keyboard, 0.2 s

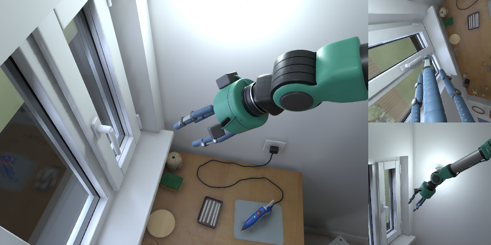R 0 561 424, -60 76 25, 80 59 13, 59. Camera 1965, -3 78 62, 100 3 0

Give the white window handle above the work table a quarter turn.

> a41 f28 w4 i3 q3 j4 x1
